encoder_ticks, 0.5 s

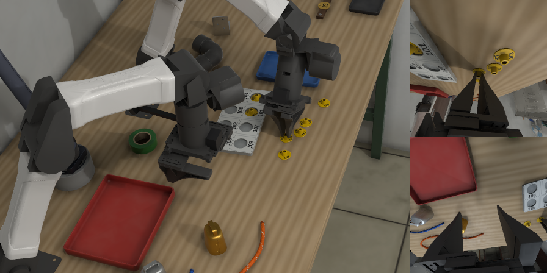R joints 50 30 70 81 87 50, 269 9 107, -5 1 -100, 1 100 1, 75. L joints 3 23 101 56 60 -90, 416 231 16, -3 -50 -86, 100 -6 0, 10. Camera 763 -757 1083, -34 62 -71, 92 37 -12
2612,2391,2845,2971,3043,2615,75,2086,2312,3199,2683,2727,1026,10

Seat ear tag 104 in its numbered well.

2612,2391,2845,2971,3043,2615,75,2008,2087,3396,2654,2718,987,0
